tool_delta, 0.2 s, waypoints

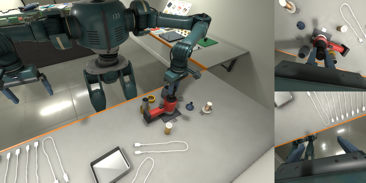R -405 374 369, 0 100 0, -93 0 -37, 110. L 172 463 489, 1 100 0, -81 1 -59, 25. Base. Camera 642, -1 69 72, 100 1 0

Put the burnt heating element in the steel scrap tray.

R500500500 L502509478497502500490 B500500500
